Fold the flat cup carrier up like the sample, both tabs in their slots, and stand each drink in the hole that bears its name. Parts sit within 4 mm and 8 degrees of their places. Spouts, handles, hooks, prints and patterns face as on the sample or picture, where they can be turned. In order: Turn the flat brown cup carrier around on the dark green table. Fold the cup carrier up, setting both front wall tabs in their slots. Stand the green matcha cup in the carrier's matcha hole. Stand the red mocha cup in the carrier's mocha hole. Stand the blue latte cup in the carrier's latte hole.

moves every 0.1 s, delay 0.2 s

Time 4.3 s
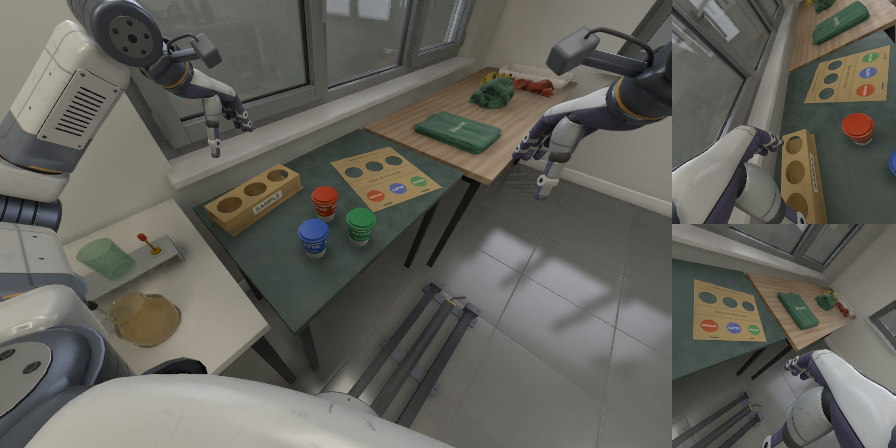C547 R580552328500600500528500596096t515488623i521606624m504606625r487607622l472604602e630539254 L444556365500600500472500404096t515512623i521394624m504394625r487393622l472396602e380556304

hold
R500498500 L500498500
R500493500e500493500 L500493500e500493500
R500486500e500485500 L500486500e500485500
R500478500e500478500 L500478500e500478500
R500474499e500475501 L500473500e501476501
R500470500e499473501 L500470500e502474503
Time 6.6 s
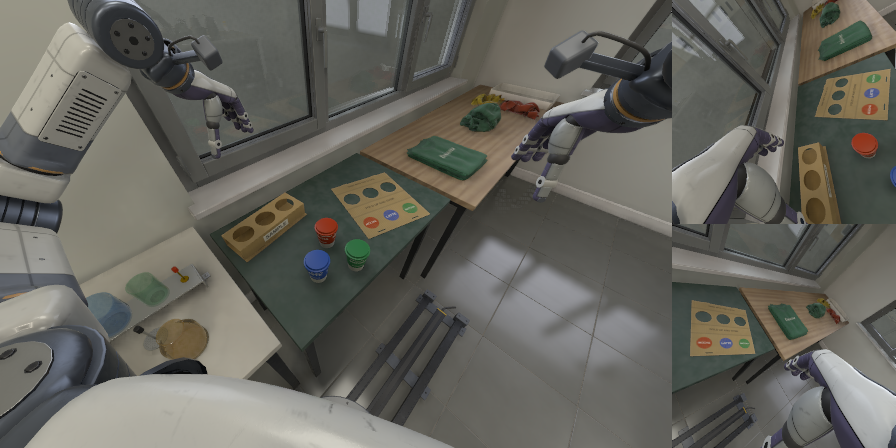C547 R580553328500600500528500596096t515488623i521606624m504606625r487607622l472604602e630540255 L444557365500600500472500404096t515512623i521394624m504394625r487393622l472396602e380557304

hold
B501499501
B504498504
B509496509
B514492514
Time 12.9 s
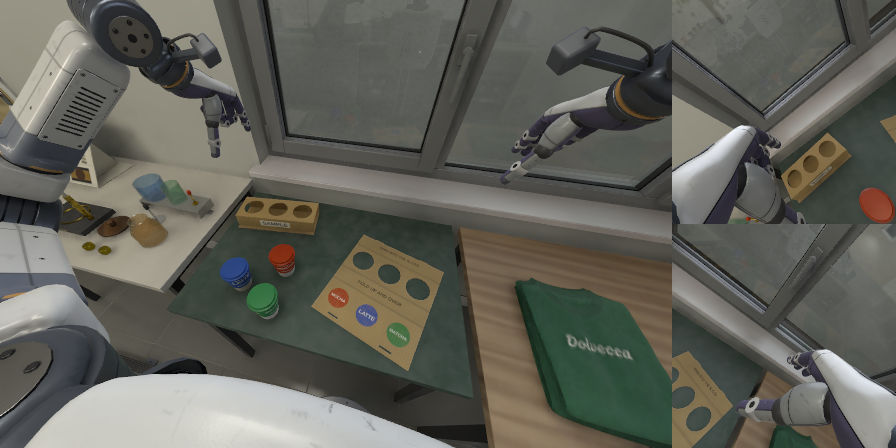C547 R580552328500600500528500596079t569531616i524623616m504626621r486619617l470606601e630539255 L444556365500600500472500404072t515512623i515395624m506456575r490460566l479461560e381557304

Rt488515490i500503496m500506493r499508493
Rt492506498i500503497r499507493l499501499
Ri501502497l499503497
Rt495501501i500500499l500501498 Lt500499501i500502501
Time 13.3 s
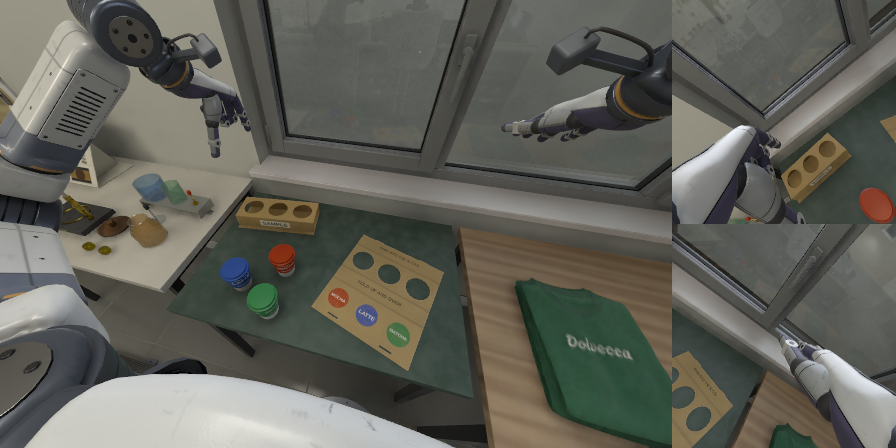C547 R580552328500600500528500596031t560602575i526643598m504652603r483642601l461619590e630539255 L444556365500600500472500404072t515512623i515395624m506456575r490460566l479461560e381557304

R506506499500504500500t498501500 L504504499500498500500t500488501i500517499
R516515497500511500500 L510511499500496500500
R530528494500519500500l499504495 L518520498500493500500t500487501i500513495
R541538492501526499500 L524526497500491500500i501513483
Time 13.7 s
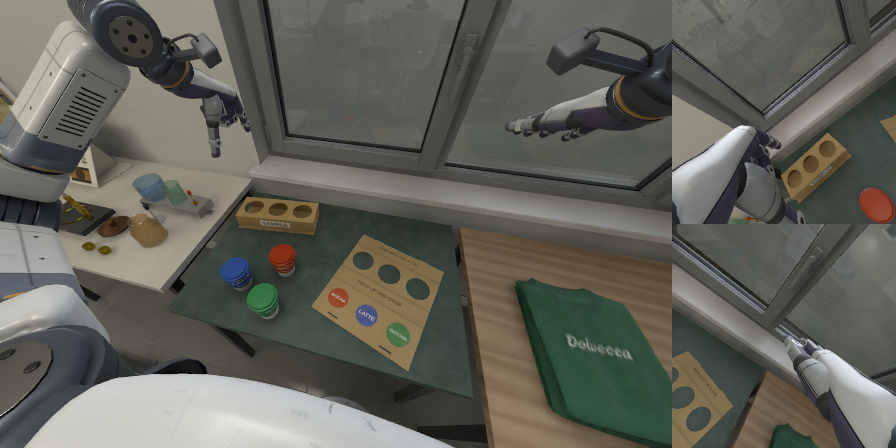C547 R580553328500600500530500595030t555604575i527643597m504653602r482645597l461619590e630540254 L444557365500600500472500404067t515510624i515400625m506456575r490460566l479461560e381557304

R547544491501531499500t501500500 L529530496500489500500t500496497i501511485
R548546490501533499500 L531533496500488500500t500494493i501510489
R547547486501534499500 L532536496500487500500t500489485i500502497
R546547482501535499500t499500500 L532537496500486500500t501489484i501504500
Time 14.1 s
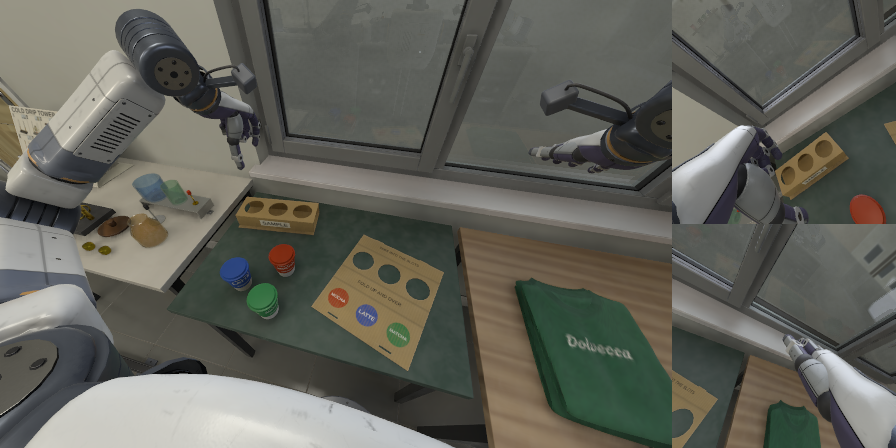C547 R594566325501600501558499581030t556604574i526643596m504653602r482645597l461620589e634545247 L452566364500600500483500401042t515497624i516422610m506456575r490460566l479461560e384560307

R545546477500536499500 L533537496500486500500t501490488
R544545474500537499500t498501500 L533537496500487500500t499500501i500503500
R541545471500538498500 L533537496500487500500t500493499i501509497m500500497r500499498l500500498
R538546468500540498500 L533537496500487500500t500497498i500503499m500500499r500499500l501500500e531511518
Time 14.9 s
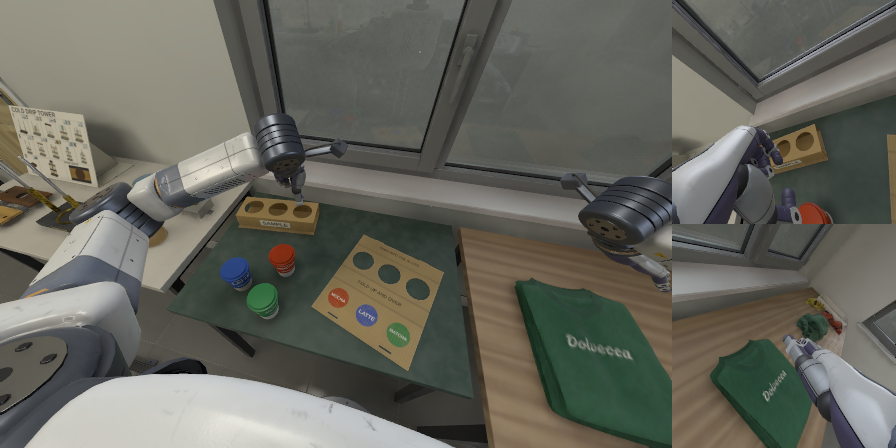C548 R628602306504600500600496494029t555604574i526643596m504653602r482645597l461620589e638558233 L477594361500600500520500402018t516477606i517433606m506456573r490459565l479461559e404571321

R511546457498554498500e500499503 L532537496499486500500r500500502l500500502e537488518
R504545460498556499500e499501505 L533537496499486500500t500504501m500500501r500500501l500500501e539488517
R496542466498556499500e499501508 L533537496500486500500e542489515
R490538474498556499500t501500500e498505508 L533536496500486500500e547491513
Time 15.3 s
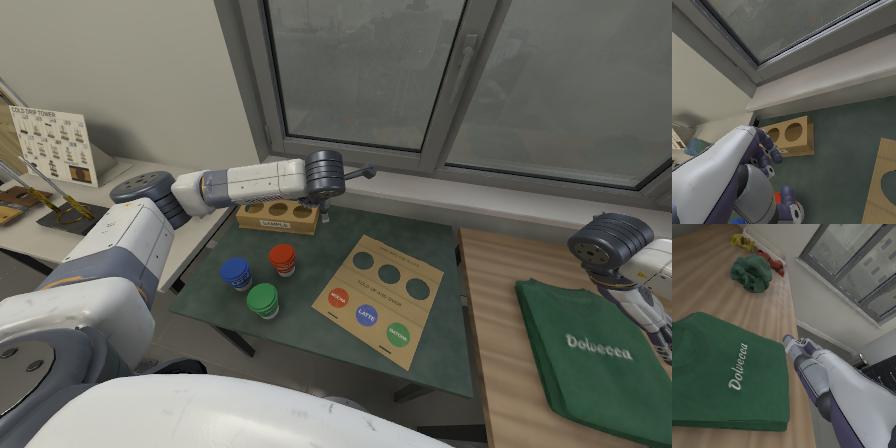C547 R636620289505600496575493434030t556604574i526643596m504653602r482645597l461620588e638556232 L490609359500600500537500407019t516477606i517429608m506456574r490460566l479461559e417569328

R484534483498556500500e498511508 L533536496500485500500e549494510
R480531492498556500500 L533536496500485500500e550502506
R479527504498556501500t499500500 L534536496500485500500
R478524514499556501500 L534536496500485500500
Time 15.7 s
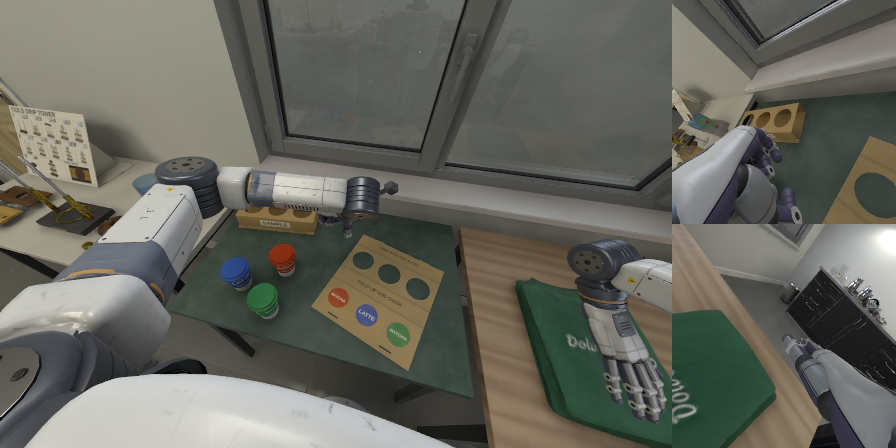C547 R631637277500600490500490400030t557603574i526643596m504653602r482645597l461621588e637559235 L505625357500600500557500418021t517478606i517428608m506457574r490460566l478461560e440565334

R481521526499556502500 L533536496500485500500
R485517535500556502500 L533536496500485499500
R492513545500556502500t499501500 L531536495500486499500
R500510552501556502500 L527535496501489500500
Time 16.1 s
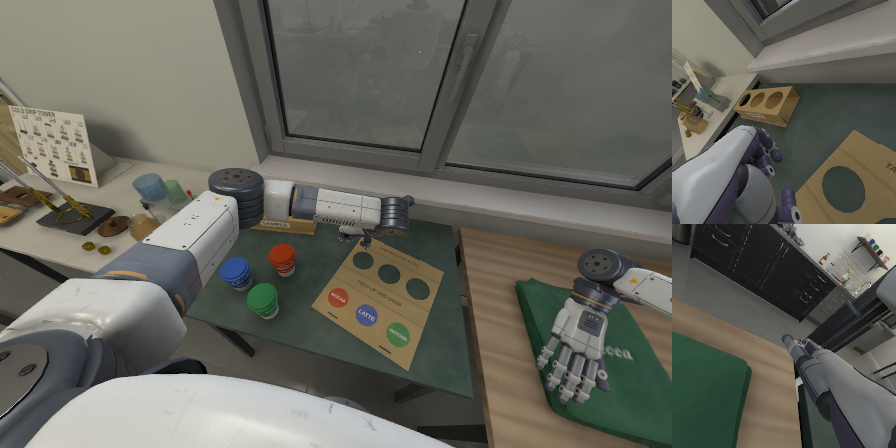C547 R624645281493599490439488422030t557603574i526643596m504653602r482645597l461621588e636564237 L516637356500600500571500429021t517478606i517428608m506457574r490460566l478461560e454573332

R506511555501553502500t501500500 L523533497501492500500e534517485
R509516553501548502500t500500501 L519532498500494500500e530514485
R506524541501534501500t501500500 L515529498500496499500e525515486
R501533525502519500500t499500500 L512528498500498500500e519517484
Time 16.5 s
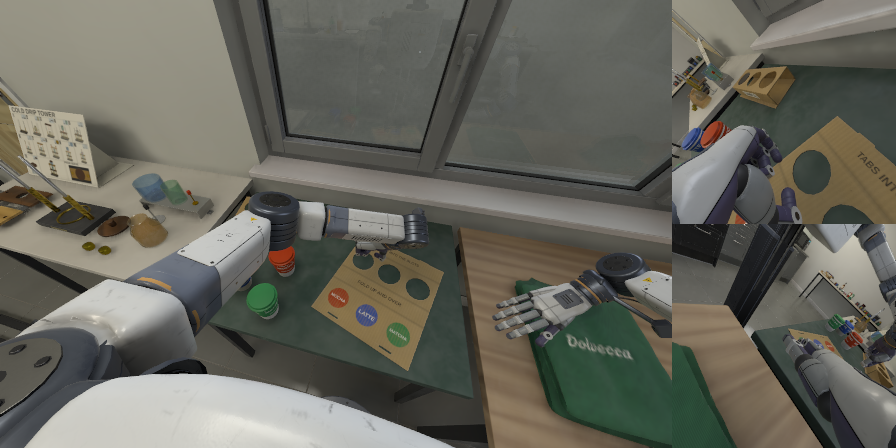C547 R623650300486599497402485485030t556604574i526643596m504653602r482645597l461621588e634570241 L527651354500600500581500441021t517478606i517428608m506457574r490460566l478461560e469582326

R497536511 L510525499
R495534504t497501500 L508522499
R496524502t500500501 L505515499
Rt499500500 L502507500
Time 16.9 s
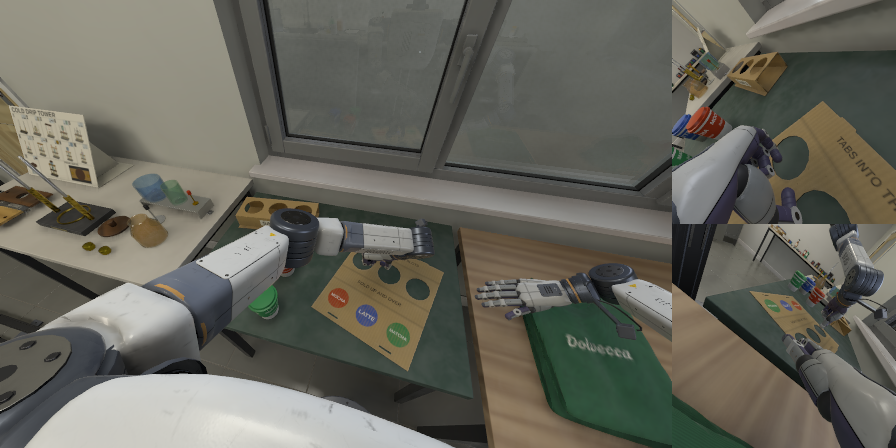C548 R624662311484599501403484517030t557603574i526643596m504653602r482645597l461621588e630577246 L532662354500600500583500445021t517478606i517428608m506457574r490460566l478461560e478588320

Rt502499500
Rt498501500
Rt500501500
Rl500499500 L500501500500499500500
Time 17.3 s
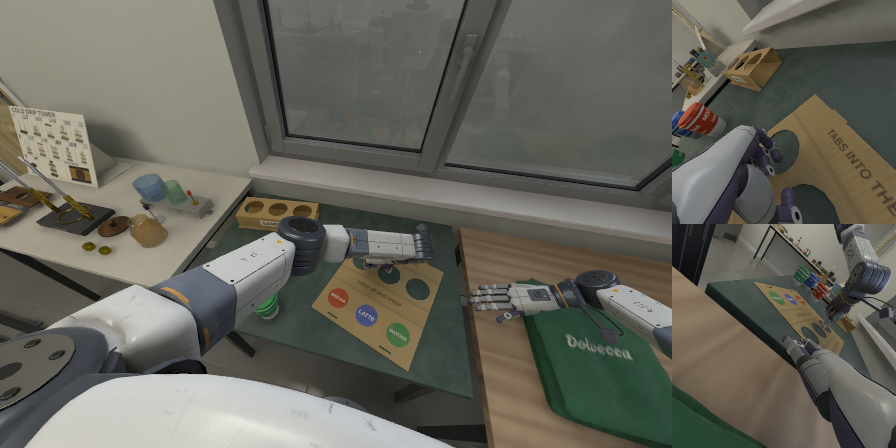C548 R623668312485599502403484516030t557603574i526643596m504653602r482645597l461621588e628581248 L534666354500600500583500445021t517478606i517428608m506457574r490460566l478461560e480590318

L500505500
Rt499500500l499502497 L499509500
Rt499500500l499504495 L499511500
L499509500
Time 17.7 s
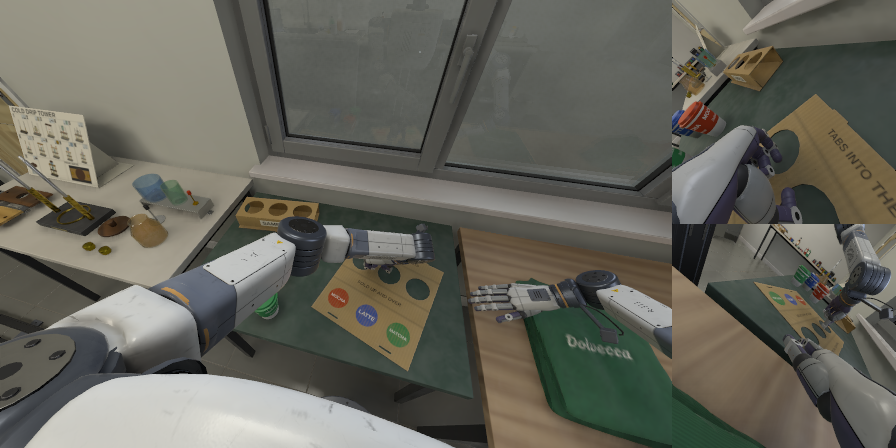C547 R623668312485599503402485516030t556604574i526643596m504653602r482645597l461619590e628581248 L534667354500600500584500445021t517478606i517428608m506457574r490460566l478461560e481590318

L500506500
L500503500
hold
hold
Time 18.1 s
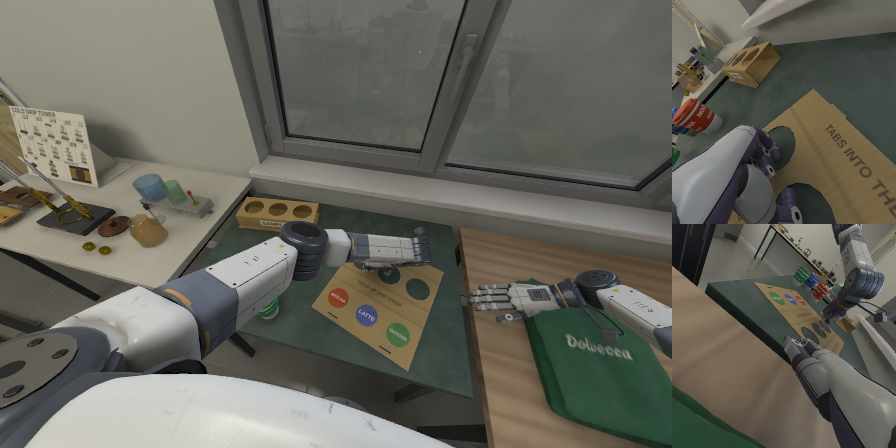C547 R623668312485599503402485516030t555604574i526643596m504653602r482645597l461620589e628581248 L533670354500600500584500445021t517478606i517428607m506457574r490460566l478461560e482592316

Lt501495500i501504500
hold
Li500504500
Li500504501
Lt500499500i500504501
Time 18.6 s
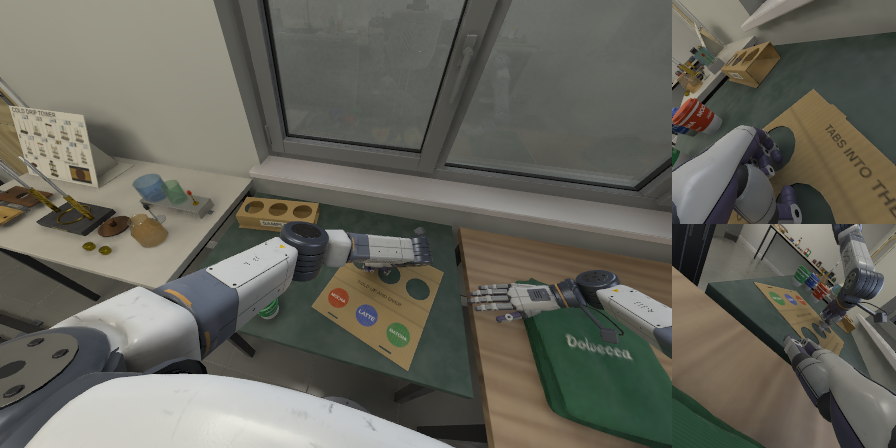C547 R623668312485599503402485516030t555604574i526643596m504653602r482645597l461620588e628581248 L533670354500600500584500445016t517475606i517431607m506457574r490460566l478461560e482592316

Lt500498500i500504501
Lt500497500i501504500
Lt500496500i500505500
hold
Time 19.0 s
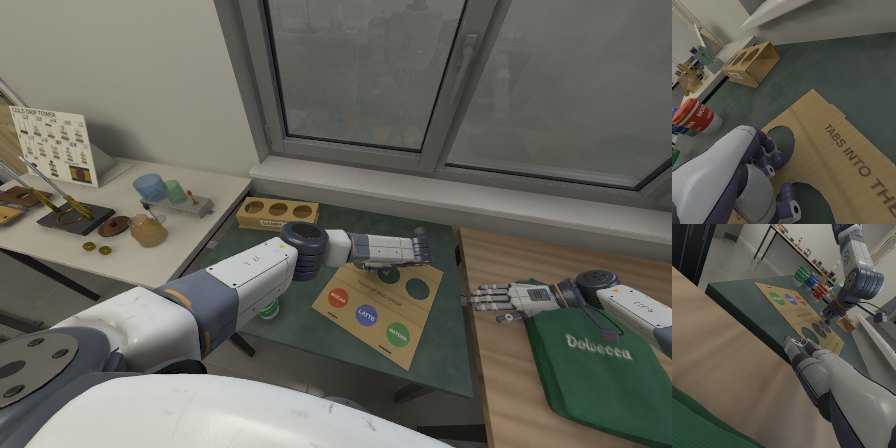C547 R623668312485599503402485516030t555604574i526643596m504653602r482645597l460620588e628581248 L533670354500600500584500445012t517473606i518435607m506457574r490460566l478461560e482592316

Lt500499499i500502499l500500499
Lt501495497i501505497m500500497r500500497l501500498
Lt501491496i502508496l501500497
L500500500m500500497r500500497
L500493500i502510496m500500497r500500497l501500497
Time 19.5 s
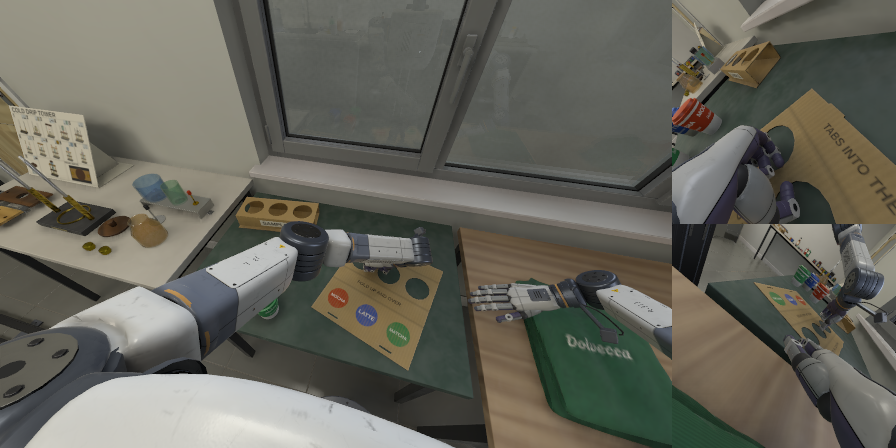C547 R623668312485599503402485516030t555604574i526643596m504653602r482645597l460621588e628581248 L533670354500600500584500445009t518471606i518436607m506457573r490460564l479461558e482592316

L502486501500502499500m500500497r500500497
L505481502500506499500t500491496m500500497r500500497l501499498
L507482503500511500500t500494497i501507497m500500497r500500497l500500498
L511488503500515500500t500497498i500505498m500500497l500500498e496499503
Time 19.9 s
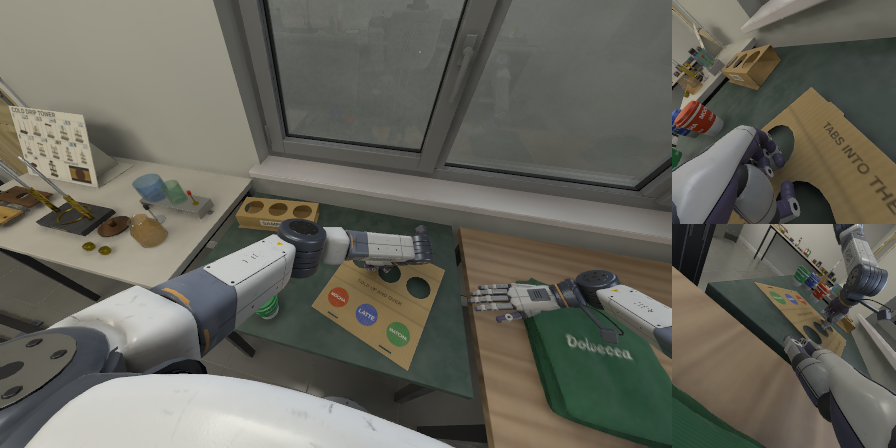C548 R623668312485599503402484516030t555604574i526643596m504653602r482645597l460621588e628581248 L534667354501600500583499444009t518471607i518437608m506457569r490460561l479461555e481591317

L514495503500518500500m500500497r500499498l500500498e497502501
L515499502500519500500l500499499e497505499
L514499502500520500500m500499498r500499499l500499499e496504500
L513500501500519500500e495504500
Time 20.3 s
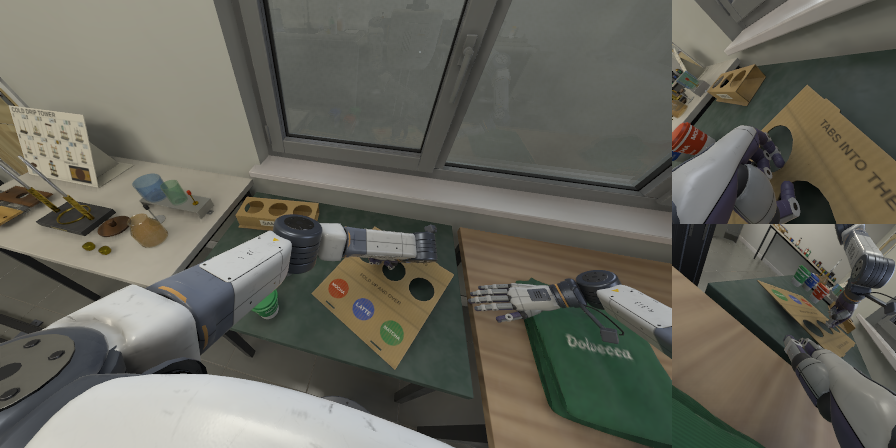C547 R623667312485599503402484516030t555604574i526643596m504653602r482645597l460621588e628581248 L538663355501600500569499428009t518471607i518437608m506456565r490459558l479460553e479589319

L513500500500519500500t500496498r499499499l500499499e495505499
Rl500499500 L514500499500520500500m500499499e494506499
L514500498500520499500i501506498r500499499l500499499e493503501
Rl500502497 L513501497500520499500t500495497r500499499
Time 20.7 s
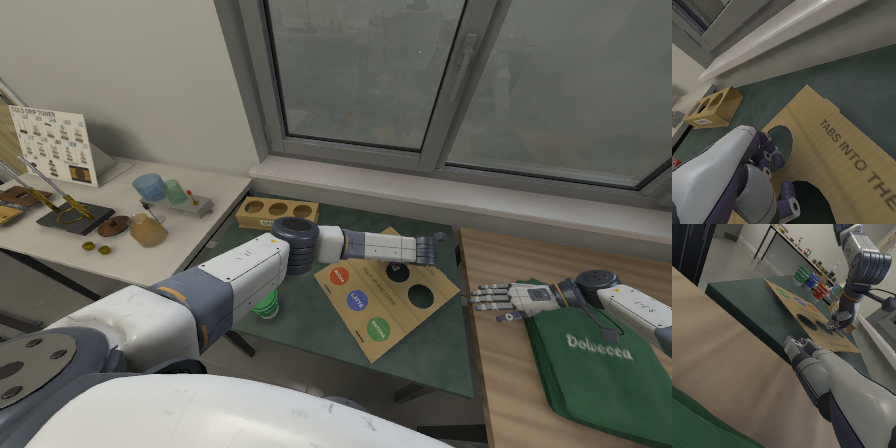C547 R623667312485599503402485516030t555604574i526643596m504653602r482645597l460620588e628581248 L544663355500600499545500411010t518471607i518437608m506455563r490458557l478459552e477592319

L512500497500519499500
L511500496500519500500i501506497r500499499
Rl499503496 L511499496501519500500
Rl499503496 L511500495501520500500
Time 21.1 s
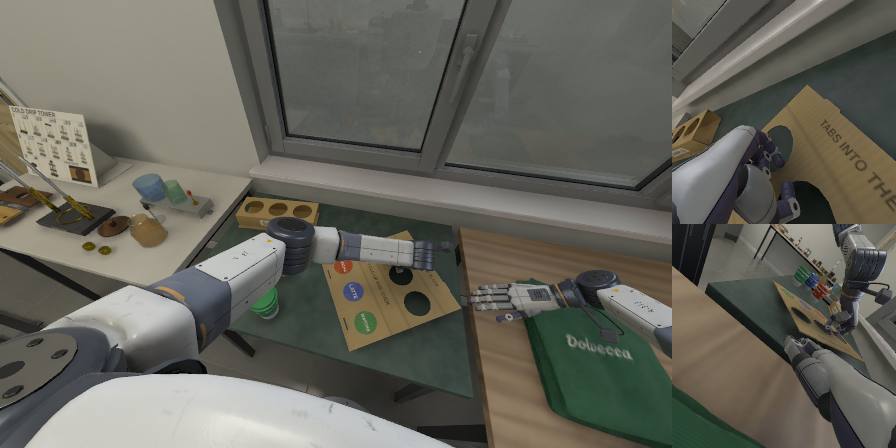C547 R623667312485599503402485516030t555604574i526643596m504653602r482645597l461620589e628581248 L549663354500600499524499403010t518471607i518437608m506455563r490458556l478458551e475592320

L510500495500519500500i501507497
L509500494500517500500t499494497e493494505
L507499495500515499500
L504500496
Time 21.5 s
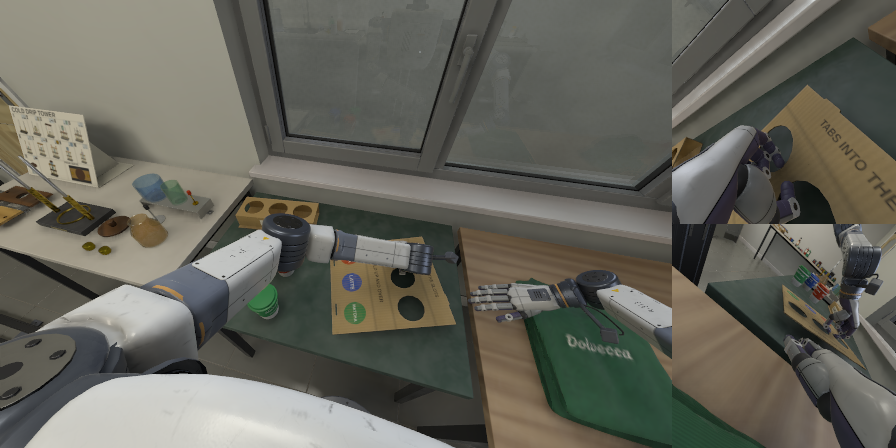C547 R623667312485599503402485516030t555604574i526643596m504653602r482645597l461621588e628581248 L553663352500600500495500400010t518471607i518437608m506455563r490457556l478458551e472590322

L501500499499503500500
hold
L500500500500500500500t500493496i501508496
L500500500
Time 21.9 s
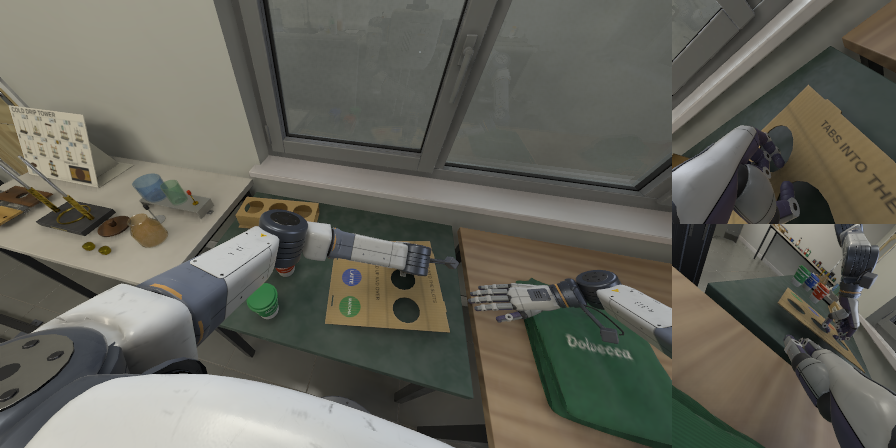C547 R623667312485599503402485516030t555604574i526643596m504653602r482645597l461621588e628581248 L554663351500600500487500401010t518471607i518437608m506455563r490457556l478458551e471589322

Li502508496
R493503501500500501500 L499500500500501500500
R483508502500500503500 L499500499t500492496i502509496
R473512504500500504500 L498500499500501500500
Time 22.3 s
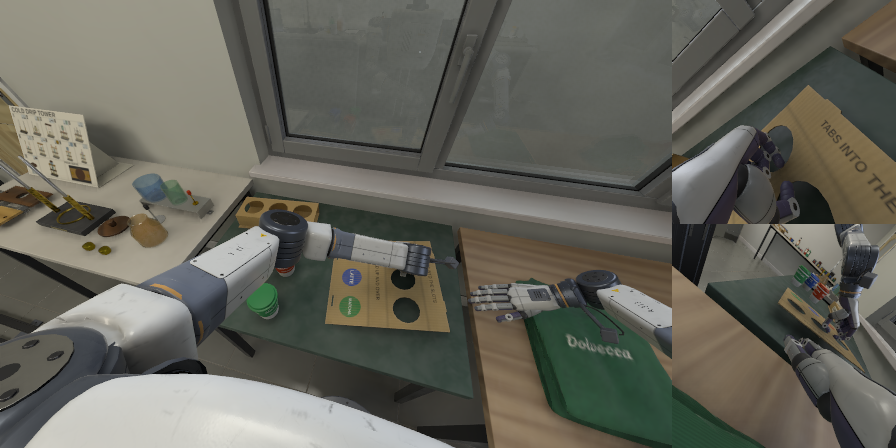C547 R623667312485599503402484516030t555604574i526643596m504653602r482645597l461621588e628581248 L554663351501600500487500401010t518471607i518437608m506455563r490457556l478458551e471589322

R468514505501500504500
R467514504501500504500
R467514504501500505500
R469512504501500505500
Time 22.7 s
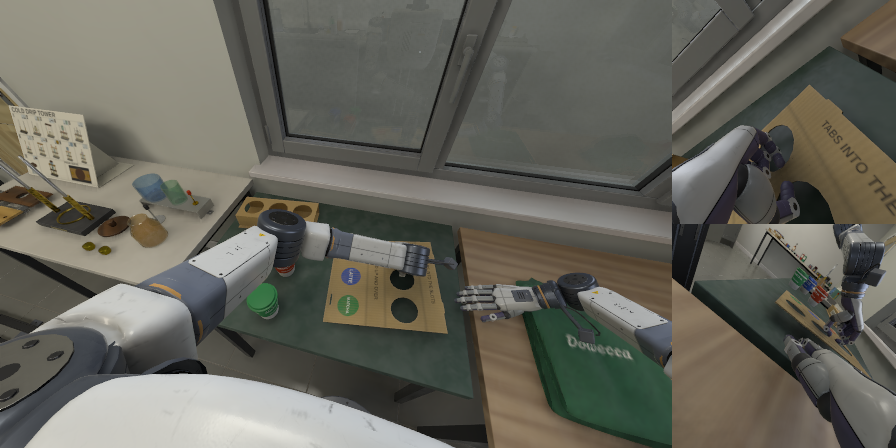C548 R613672313480598503403480516030t555604574i526643596m504653602r482645597l461621588e627584249 L554663351500600500486500401010t518471607i518437608m506455563r490457556l478458551e470589323

R471510504501500504500
R474508503501500504500
R474508503501500504500
R482506502 L500502500
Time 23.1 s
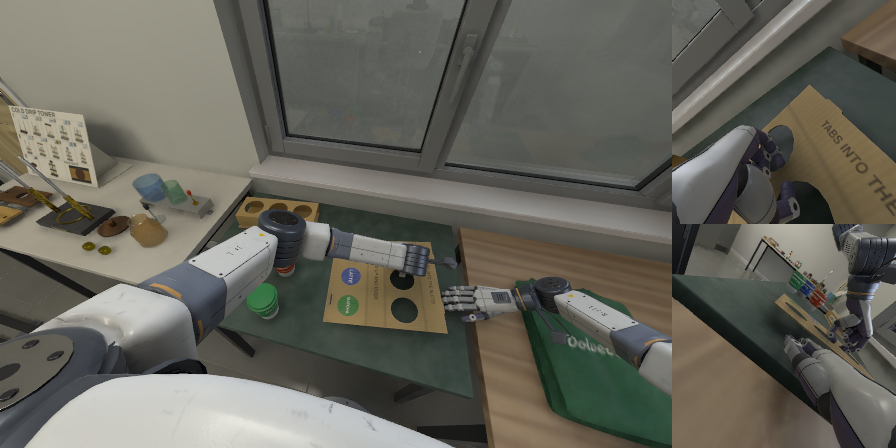C548 R601676315474597504405474516030t555604574i526643596m504653602r482645597l461621588e624588249 L554663351500600500486500401010t518471607i518437608m506455563r490457556l478458551e470589323

R491503501 L500505500
Rl500499501 L500505500
hold
Rl500502497 L501501500
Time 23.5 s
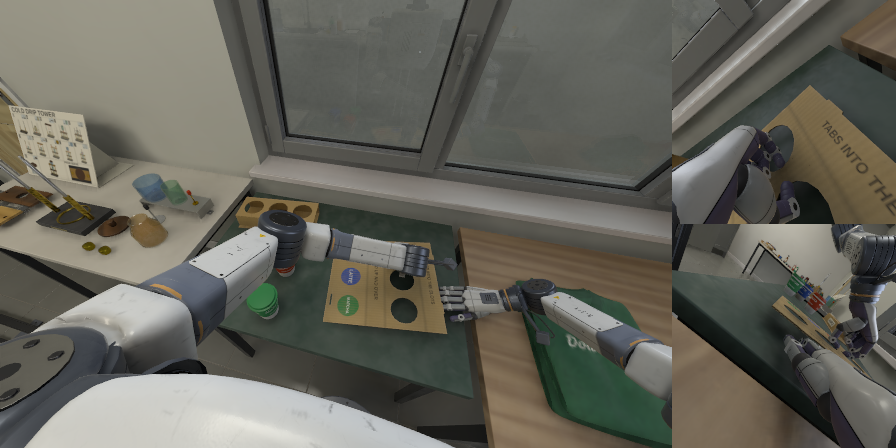C547 R594678315471596505406471515030t555604574i526643596m504653602r482645597l460621588e623590250 L554664351500600500486500401010t518471607i518437608m506455563r490457556l478458551e470590322

hold
Rm501500500l499504495
Lt500494497i501507497
L500501500t500498499i500502499
L500502500t500501500i500499500
Lt500504501i500496500
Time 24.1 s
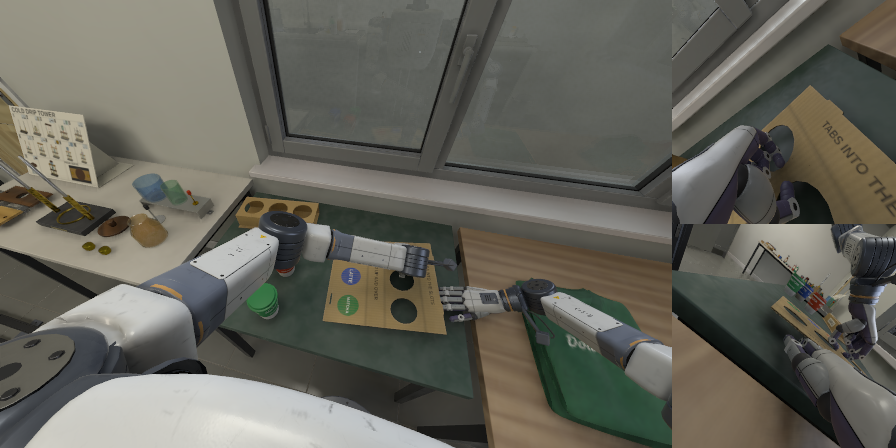C547 R594678315471596505406471515030t555604574i526643596m505653602r482645597l461620588e623590250 L554664351500600500486500401010t518471607i518437608m506455563r490457556l478458551e470590322

Lt500506501i500494500m500500501r500500501
L499498500t497512500i498486499m500501505r500501502l500501501
L499493499m500500506r500502506l501502505
Rm499501500 L499481498500501500500t499507500i498493500m500500506r500501504l500501504
